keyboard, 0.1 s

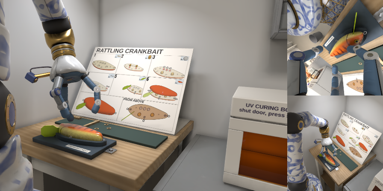R -165 145 525, 30 90 -33, 32 23 92, 71, tips 0 -44 146, 38 22 146, -38 22 147. Camera 229, 1 18 98, 100 -4 0

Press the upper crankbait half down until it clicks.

> d6 f2 s2 x1
